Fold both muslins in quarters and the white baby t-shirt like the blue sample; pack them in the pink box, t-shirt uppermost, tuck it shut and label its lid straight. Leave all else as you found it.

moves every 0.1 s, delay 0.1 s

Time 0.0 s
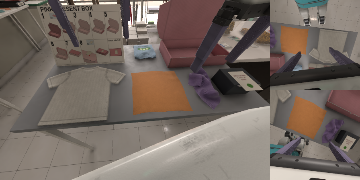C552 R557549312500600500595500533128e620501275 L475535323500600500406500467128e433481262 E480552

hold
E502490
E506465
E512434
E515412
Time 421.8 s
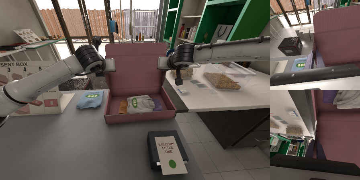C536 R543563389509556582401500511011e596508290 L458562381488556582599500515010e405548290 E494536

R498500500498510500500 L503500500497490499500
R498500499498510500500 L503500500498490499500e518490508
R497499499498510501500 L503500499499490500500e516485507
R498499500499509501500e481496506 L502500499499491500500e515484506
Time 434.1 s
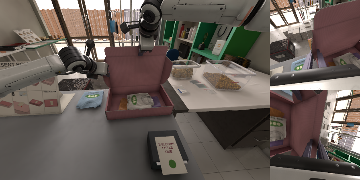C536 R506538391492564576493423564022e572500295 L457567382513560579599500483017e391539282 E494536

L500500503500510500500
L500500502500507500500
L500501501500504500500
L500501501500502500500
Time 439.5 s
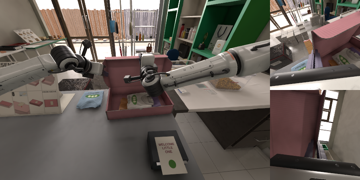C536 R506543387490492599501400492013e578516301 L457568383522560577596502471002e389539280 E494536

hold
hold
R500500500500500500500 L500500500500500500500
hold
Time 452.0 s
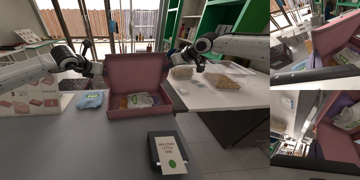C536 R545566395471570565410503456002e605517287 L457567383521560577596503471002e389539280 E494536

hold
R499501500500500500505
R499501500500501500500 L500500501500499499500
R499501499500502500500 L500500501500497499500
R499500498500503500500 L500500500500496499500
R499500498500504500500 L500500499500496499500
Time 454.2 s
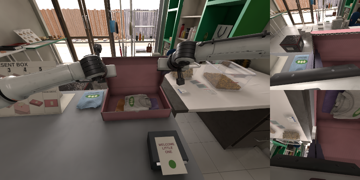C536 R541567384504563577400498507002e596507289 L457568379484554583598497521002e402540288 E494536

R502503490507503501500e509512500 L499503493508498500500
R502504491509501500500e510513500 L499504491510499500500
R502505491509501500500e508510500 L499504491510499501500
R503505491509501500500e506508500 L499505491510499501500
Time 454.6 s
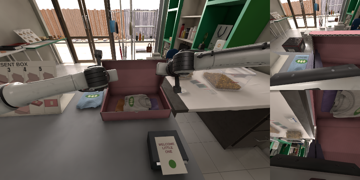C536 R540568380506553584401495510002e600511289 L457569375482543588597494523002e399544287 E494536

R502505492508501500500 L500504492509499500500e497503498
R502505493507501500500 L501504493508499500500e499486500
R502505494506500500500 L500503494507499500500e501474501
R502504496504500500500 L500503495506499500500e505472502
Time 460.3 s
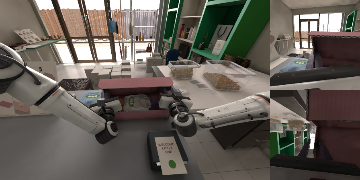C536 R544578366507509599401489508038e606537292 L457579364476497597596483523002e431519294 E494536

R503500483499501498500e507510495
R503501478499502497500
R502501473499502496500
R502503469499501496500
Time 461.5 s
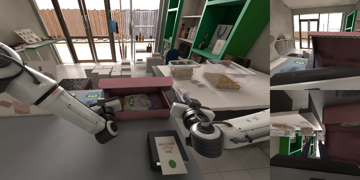C536 R557576346522529593405487527031e615540283 L457578364476497597596483523002e431518294 E494536

R511490499492508512500
R504489500493507513500
R501488501493506514500
R501487501493506514500
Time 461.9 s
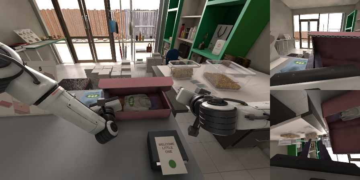C536 R560572346524545586412472539055e618536280 L457578364476497597596483523002e431518293 E494536

R501485501493506514500
R500484502493506514500
R500484502493506514500
R500484502494506514500e503489495
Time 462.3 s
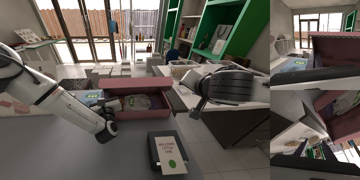C536 R560565347521559578424459551060e619532278 L457578364476497597596483523002e431518293 E494536

R500483502494506514500
R500483502493506514500
R500485503493506514500
R500485503494506513540
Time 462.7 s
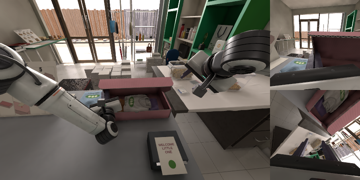C536 R560558348514570570440450562060e620529276 L457579364476497597596483523002e431519294 E494536

R499486503493506513500
R497487504493508512500
R491488505493509511500
R485488506493510511500
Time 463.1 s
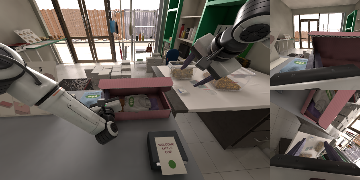C536 R558552350507579561458447574100e617526279 L457579364476497597596483523002e431519294 E494536

R479488507493511510500
R475488507493511510500
R471489507493510510500
R470491507493510510500e473487517
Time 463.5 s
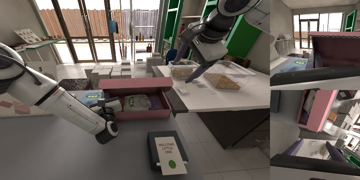C536 R548547353503586551479451585100e606521288 L457579364476497597596483523002e431519294 E494536

R469494505493510510500
R470497504494508509500
R470500503496505505500
R470502501497501501500
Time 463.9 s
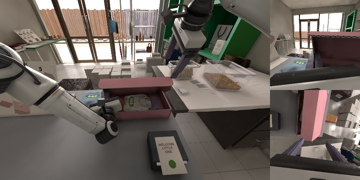C536 R534545355498591542496458591100e595517295 L457578364476497597596483523002e431519294 E494536

R470504500498500500500
R471505501499500500500
R473505501499500500500
R474506500499500500500
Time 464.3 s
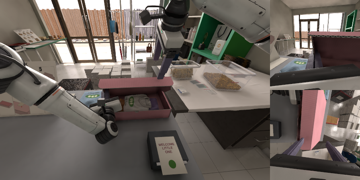C536 R521547355498592539496461592100e584516300 L457578364476497597596483523002e431519294 E494536

R477506499499500500500e483497505
R479506500499499500500e485497504
R482505500
R485506499499500500500
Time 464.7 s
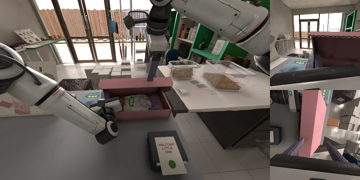C536 R512550355498593538495462592100e577516302 L457579364476497597596483523002e431519294 E494536

R487504499
R490503500
R493502500
R496502500499500501500
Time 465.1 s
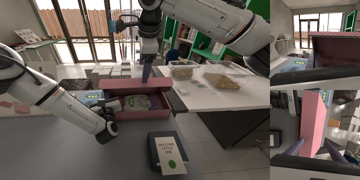C536 R507551355499593537495463593100e573516303 L457579364476497597596483523002e431519294 E494536

hold
R500500500500500500500
hold
hold
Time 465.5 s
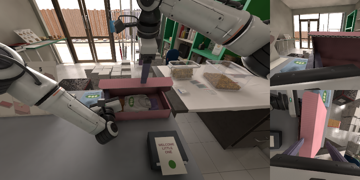C536 R507552355498593536495464593100e573516303 L457579364476497597596483523002e431519294 E494536

R499502500
R499505500
R499508499501499500500
R499509499
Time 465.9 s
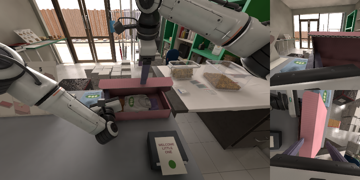C536 R506554355498593537495463593100e573517303 L457579364476497597596483523002e431519294 E494536

R499509499
R499507500
R499504500
hold
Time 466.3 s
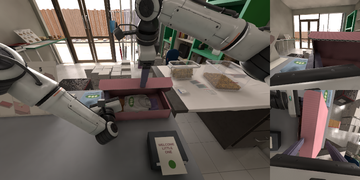C536 R506556354498593537495463593100e574519304 L457579364476497597596483523002e431519294 E494536

hold
R500501500 L500499500500500500538
hold
hold
hold
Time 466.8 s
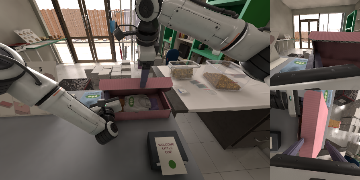C536 R506557354498593537495463593100e574519304 L457579364476497597596483523008e431519294 E494536

hold
hold
hold
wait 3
L497500497
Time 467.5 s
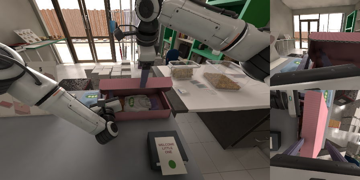C536 R506557354498593537495463593100e574519304 L457579364476497597596483523040e431519294 E494536

L494500494499500501494
L495500486497499502500
L498500478495499503500
L500501468493499504500
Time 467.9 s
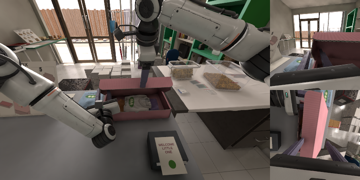C536 R506557354498593537495463593100e574519304 L455579358475500597596486524039e429517293 E494536

L502501461492499505500e501489494
L502501463491499505500e503488493
L501501470491499505494
L498500482490499503500
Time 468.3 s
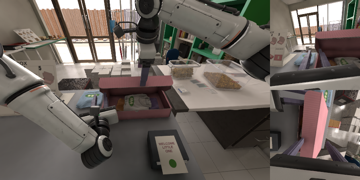C536 R506555354498593537495463593100e573518303 L456577343474512596596497526028e429510290 E494536

L494499493488499500496
L486497498486500498500
L479495499486500496500
L477494499487500496500
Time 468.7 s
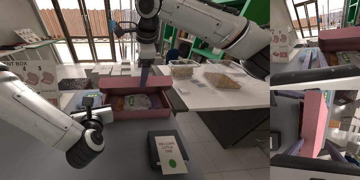C536 R506555354498593537495463593100e573518303 L450576340474531592596500527024e416501282 E494536

L478494499489500497500
L484496499492500498500e466497479
L490497499495500498500e475504487
L495499500
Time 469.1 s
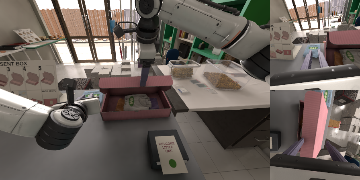C536 R506555354498593537495463593100e573518303 L443574340476543587596500527024e401499273 E494536

hold
hold
R500501500 L500500501499500500494e497503500
R500502499 L500499502e492506499
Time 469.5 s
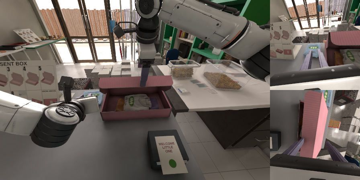C536 R506555354498593537495463593100e573518303 L443574340476544587596500527024e399499272 E494536

R500504498 L499499504498501500500e489506497
R500506497 L499498506497502499500e487505494
R501507496 L500497507495503499500e485504491
R501509495 L500496509494504499500e484505490
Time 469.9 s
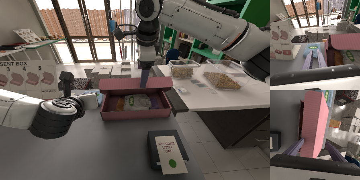C536 R506557353498593537495463593100e574519303 L442573342479549585597501524018e394502270 E494536

R501511495 L500495512493505498500e483506489
R501512495 L499496514492505498494e485504489
R501513495501499500500 L500496516491506498500
R501513495 L501495518490508498496
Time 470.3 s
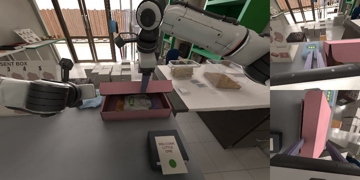C536 R506562351497593538494462592100e577521304 L442572349487559579599501516012e388503266 E494536

R501513495 L502494520492510499500
R500513495 L502494521494512500497
R500513496 L504495522495513500500
R500512496 L505495523495514500500e501500501
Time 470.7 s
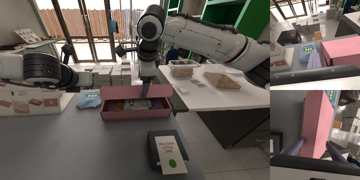C536 R507567348497592538494462592100e579524304 L444569358500568574600501499000e386504264 E494536

R500511497 L507496523495514501500
R500510497 L509495523495513501500
R500509498 L510496522495513501500
R500508498 L510497521496513501500
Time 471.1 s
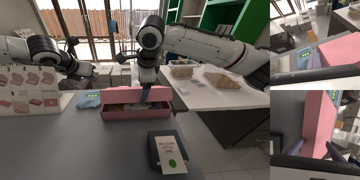C536 R507572347497592538494462592100e580526304 L447567368514574566598501479000e389505268 E494536

R500506499 L511499518496513500500
R500504500 L512500517497512500500
L513501516498511501500
R500502500 L514503515500509501500
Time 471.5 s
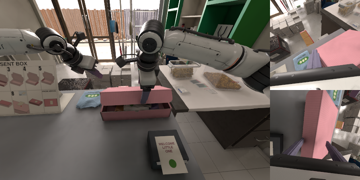C536 R507573346497593538494462592100e580527304 L453567376525577559592500462000e393510275 E494536

R500502500 L516505514501508500500
R500502500 L517507514500508500500
L519508514500508500500
L521510514500507500500
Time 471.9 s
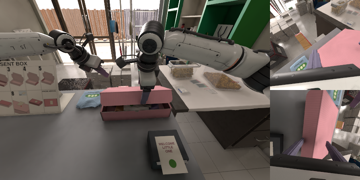C536 R507574346497593538494462592100e580527304 L460569382532577555587500450000e399515281 E494536

R500502500 L523511513501507500500
R500502501500500500500 L524512513501508500500
L524514512500508499500
L525515511500507499500
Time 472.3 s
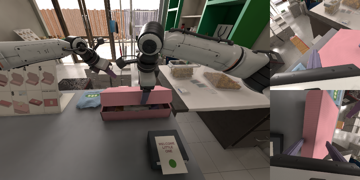C536 R507574346498593537494462592100e580528304 L471575387538577551580500440000e407522288 E494536

R500501500 L524514509501506500500
L522513507501506500500
L519512506500505500500
L515511505500504500500
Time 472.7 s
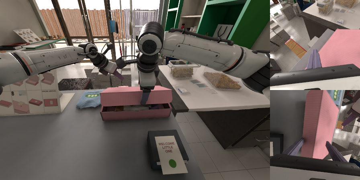C536 R507574346498593538494462592100e580528304 L481581391543577547574500433000e416528293 E494536

L513508504500503500500
L510507502500502500500
L507504502501502500500
L504503502
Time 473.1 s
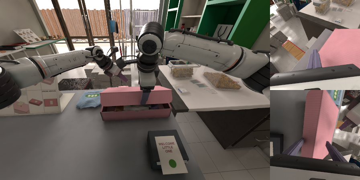C536 R507574346498593538494462592100e580528304 L486584392545577546572500430000e420530294 E494536

L502501501
hold
hold
L500504500
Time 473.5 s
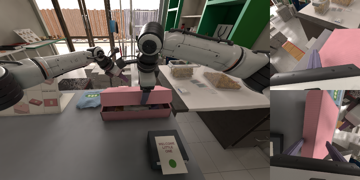C536 R507574346498593538494462592100e580528304 L486584392545577546571500430000e420531295 E494536

L500508499
L500511499499500500500
L500511499
L500511499
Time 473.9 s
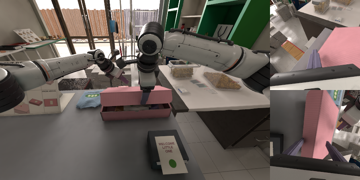C536 R507574346498593538494462592100e580528304 L486588391545577546571500430000e420533295 E494536

L500509499
L500505500
hold
hold
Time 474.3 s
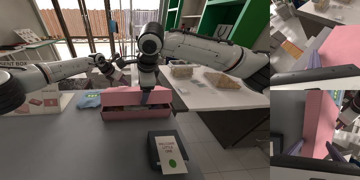C536 R507574346498593538494462592100e580528304 L486591391545577546571500430000e420534295 E494536

hold
L500501500
L500504500
L500506500
L500506500
L500507500
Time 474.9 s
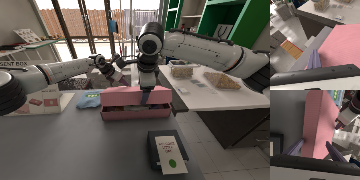C536 R507574346498593538494462592100e580528304 L486592391545577546571500430000e420535295 E494536

L500509500
L500510500
hold
hold
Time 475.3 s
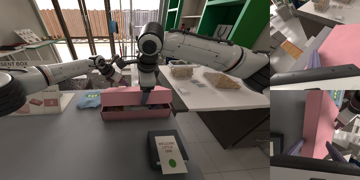C536 R507574346498593538494462592100e580528305 L486593392545576546572500430000e419535295 E494536

L500509499
L500509497
L500509497
hold
hold
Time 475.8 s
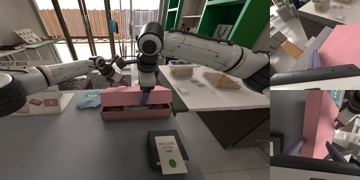C536 R507574346497593538494462592100e580528304 L486593392545576547572500430000e419535295 E494536

hold
R500501502
R500502502 L501510496
R500505503
R500507503499500500500
R500509504
